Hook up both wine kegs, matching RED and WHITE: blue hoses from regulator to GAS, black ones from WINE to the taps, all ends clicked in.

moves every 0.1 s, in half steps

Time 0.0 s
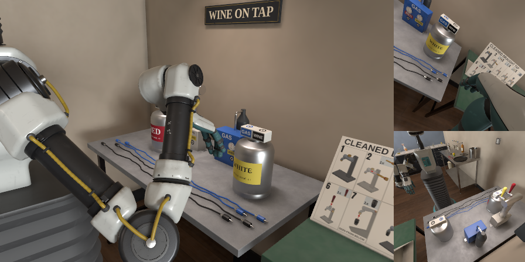C519 R495572420500600500582500557096t515488623i521606624m504606625r487607622l472604602e474579351

R497496503
hold
R499498502i501500500r500489501l500498501
Ri502500500m501500500r500458494l502476507
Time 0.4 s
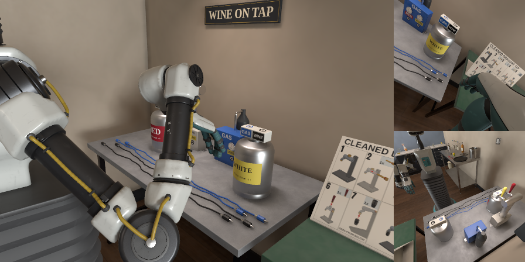C519 R495572420500600500582500557096t515488623i521606624m504606625r487604622l472604603e474579351

Rm502500500r502437467l506446496
Rm502500500r503449447l507439468
Ri501500500r502476456l505461455
Rr501496479l501489465
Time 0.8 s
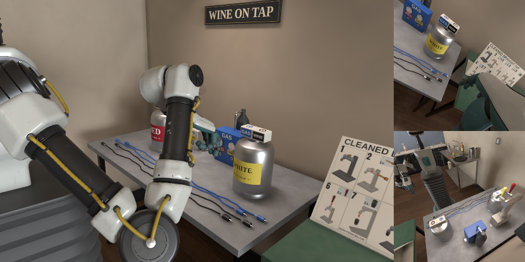C519 R495572420500600500582500557096t515488623i523605624m506606625r490540572l479538570e474579351

Rl500501483
Rt500501500i500499500m500499500r500501495
R499508507505502504500t500504501i500497501m500498500l501500497
R505526515512508508500t500502501i500499501
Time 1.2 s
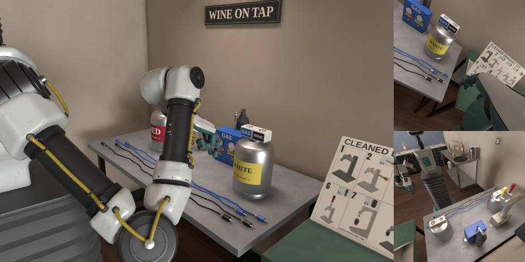C519 R496574421498600502583500556096t515490624i524604625m506605625r490540566l479539560e474580350

R513546522520514514500r500500499
R518562526529518519500t500499500
R518570526532520522500
R517574520532524522500
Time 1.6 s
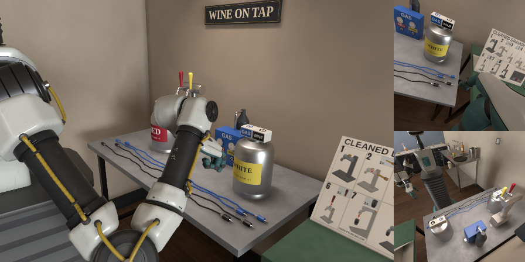C519 R499587427486596522589503545096t515490624i523602626m506605625r490540566l479539560e466583342

R515576513532526522500
R513576506530526520500
R511576496530528520500
R512578489527530520500
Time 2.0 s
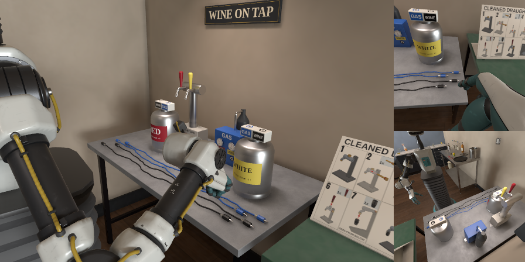C519 R502604428478586546596510528096t515489624i523602626m506604625r490540566l479539560e457585332

R510578479527532520500
R508576472527532518500
R505576463525534516500
R503574456525534516500
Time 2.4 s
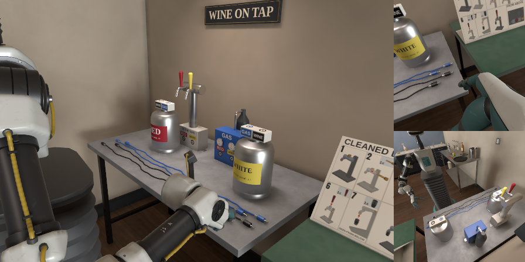C519 R504620422480573566598520507096t515489624i523602626m506604625r490540566l479539560e447583322

R500572445524534515500
R498572435524536512500
R499556436525534508500
R500530448526528501500
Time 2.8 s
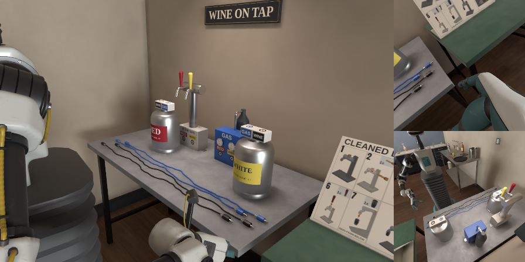C519 R505633409493558581595528488096t515489624i523602626m506604625r490540566l479539560e439579313

R504486480527516489500
R510442516529504475500
R511430530525498474500
R506448524517498483500
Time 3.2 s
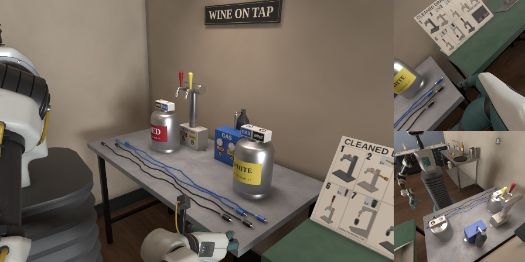C519 R507623411503542591598516490096t515489624i523602626m506604625r490540566l479539560e437576310

R500466516511498491500
R501472508509500492500e485512505
R503474505508502491500e485512505
R505476507508504491500e498504499
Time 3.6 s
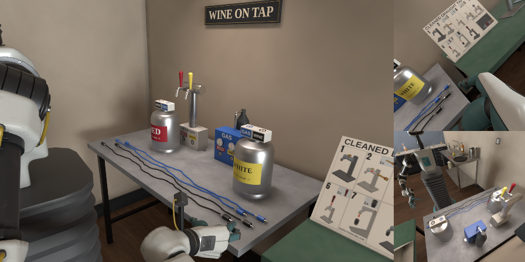C519 R508618413505536593599511490096t515489624i523602626m506604625r490540566l479539560e435578310

R501470511509502489500
R502464510513502488500
R505452507521504481500
R507446504525506477500
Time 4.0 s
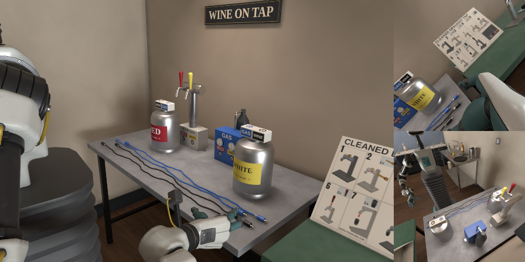C519 R509609414511523597599501489096t515489624i523602626m506604625r490540566l479539560e435577310

R507456498524508478500
R507470495519508484500
hold
hold
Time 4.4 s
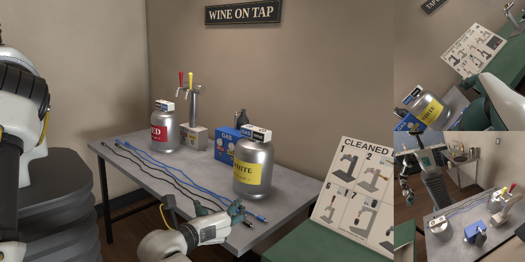C519 R510604413516511598599494484096t515489624i523602626m506604625r490540566l479539560e434579311

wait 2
R500496503
R499494504
hold
R499498504
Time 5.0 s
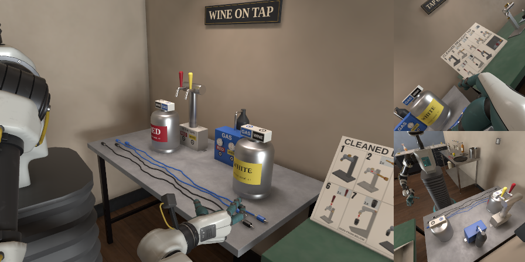C519 R510604414516511598599494484096t515489624i523602626m506604625r490540566l479539560e434579312

hold
R500498503
R500496503503500500500
R503492500512504505500
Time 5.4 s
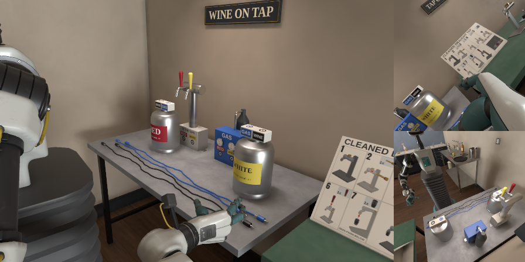C519 R511604414516510598599494484096t515489624i523602626m506604625r490540566l479539560e434580312

R507486498522506511500
R510480495534510518500
R512476495542512522500
R514476493547514524500
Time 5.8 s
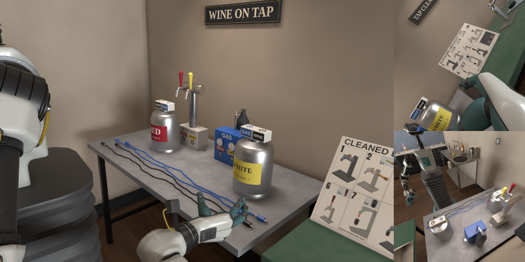C519 R513599413523491597597510478096t515489624i523602626m506604625r490540566l479539560e431583314

R515476495549514526500
R516476493550512524500
R516474493550512524500
R515476492552512523500
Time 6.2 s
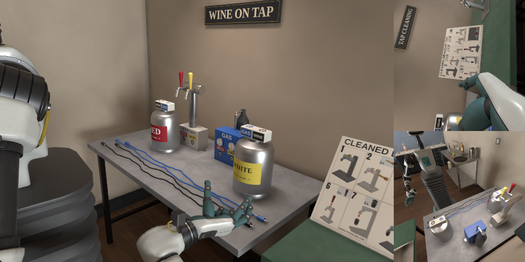C519 R517594410535463586591535478096t515489624i523602626m506604625r490540566l479539560e427588320

R514476493552510523500
R516478493550510521500
R516478493551510520500
R516480493553508521500
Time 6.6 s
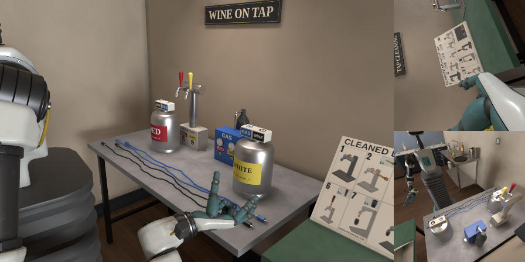C519 R521589407549441564582556489096t515489624i523602626m506604625r490540566l479539560e423594327

R515480495551508520500
R516480493553508518500
R516482493553508518500
R516482493554508517500
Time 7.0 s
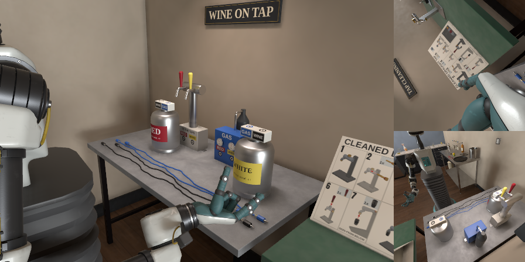C519 R525584404561430536573568509096t515489624i523602626m506604625r490540566l479539560e420598335

R515482495554506517500
R515482495554506517500
R516484493555506515500
R518484494554506514500
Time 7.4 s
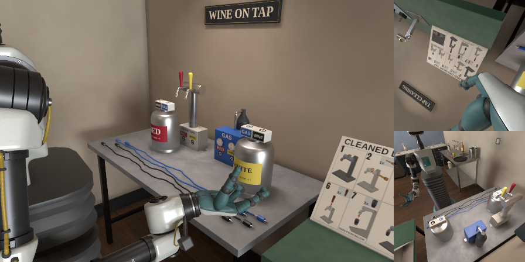C519 R529581401571430504565568534096t515489624i523602626m506604625r490540566l479539560e419602344

R517486496554506514500
R517486496554506514500
R515486495555504513500
R517486496555504513500
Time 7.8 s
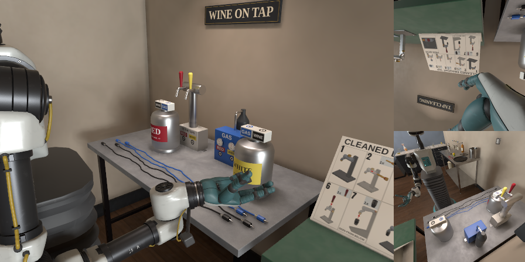C519 R533579399577442475560556556096t515489624i523602626m506604625r490540566l479539560e419605353

R515486497555504513500
R514486499552504510500
R513486498549504510500
R513488498542504509500
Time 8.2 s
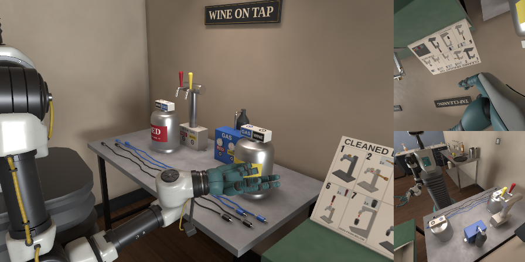C519 R536578397581462454558536573096t515489624i523602626m506604625r490540566l479539560e421606361

R508492499533504507500
R504492501520502504500
hold
hold
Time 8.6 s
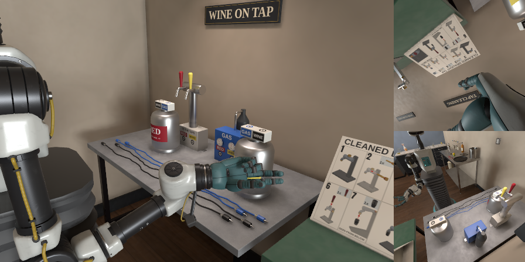C519 R538577396581474448558526577096t515489624i523602626m506604625r490540566l479539560e422606365

hold
R499498502
hold
B502503505
B506507515
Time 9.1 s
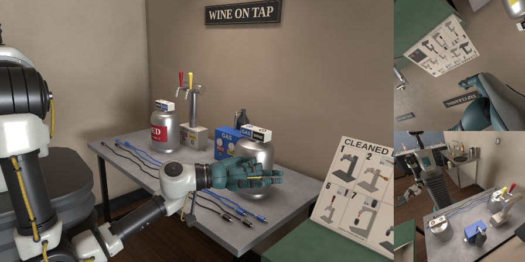C519 R538577398582474449557526578096t515489624i523602626m506604625r490540566l479539560e423606365

B510513526
B515519537
B519525547
B522530556
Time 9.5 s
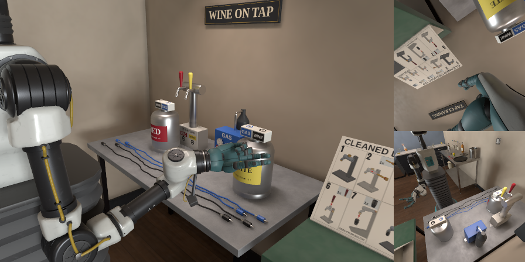C519 R538577428587473459547526584096t515489624i523602626m506604625r490540566l479539560e427606380

B524534563
B526537570
B528540576
B529542578
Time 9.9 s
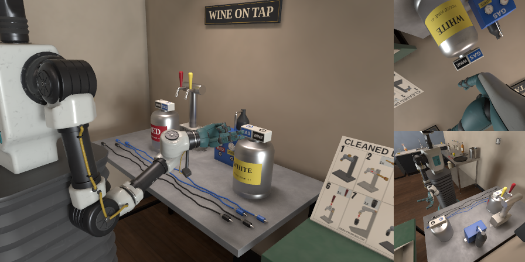C519 R529577480594473479528526592096t515489624i523602626m506604625r490540566l479539560e431606407

B529542579
B529541578
B529541577
B527538572
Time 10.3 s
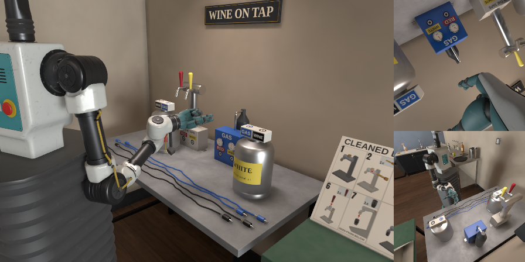C519 R507577533596474501506526596096t515489624i523602626m506604625r490540566l479539560e428606439

B525536568
B522532560
B520527551
B516521542
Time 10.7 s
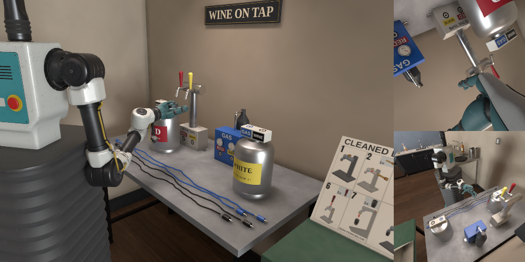C519 R482577568595473517490526596096t515489624i523602626m506604625r490540566l479539560e421606463

B512516532
B508511521
B504505510
hold
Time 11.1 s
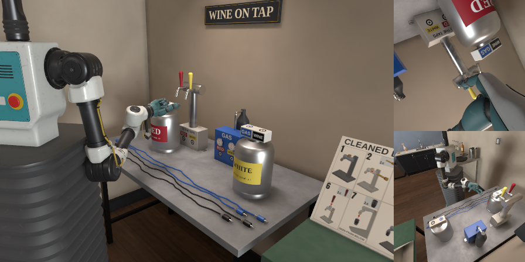C519 R474577578594473523484526595096t515489624i523602626m506604625r490540566l479539560e418606472

hold
hold
hold
hold
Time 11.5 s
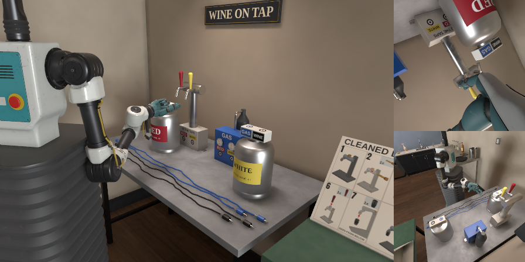C519 R474577577594473523484526595096t515489624i523602626m506604625r490540566l479539560e418606472

R496500502
R500512500e504512498
R500528500e504530498
R498546499e504544498
